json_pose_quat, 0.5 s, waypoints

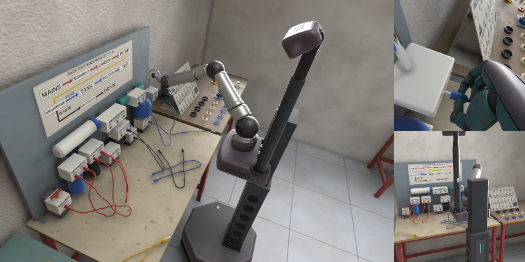R 696 -307 210, 37 14 -92, -5 -98 -18, 1, tips 17 35 106, 19 56 108, 6 45 62, -10 43 56, -22 42 51. Base. Camera 44 1063 1161, 19 -76 -62, -93 -35 14
{"arm": {"position": [0.696, -0.307, 0.210], "rotation": [0.081, -0.978, 0.043, -0.187], "gripper": 0.001, "thumb": [0.017, 0.035, 0.106], "index": [0.019, 0.056, 0.108], "middle": [0.006, 0.045, 0.062], "ring": [-0.010, 0.043, 0.056], "little": [-0.022, 0.042, 0.051]}, "base": [0.000, 0.000, 0.000]}

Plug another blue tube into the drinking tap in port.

{"arm": {"position": [0.715, -0.299, 0.213], "rotation": [0.082, -0.978, 0.038, -0.188], "gripper": 0.000, "thumb": [0.023, 0.065, 0.082], "index": [0.027, 0.026, 0.080], "ring": [-0.010, 0.044, 0.055], "little": [-0.022, 0.042, 0.050]}, "base": [0.000, 0.001, 0.000]}
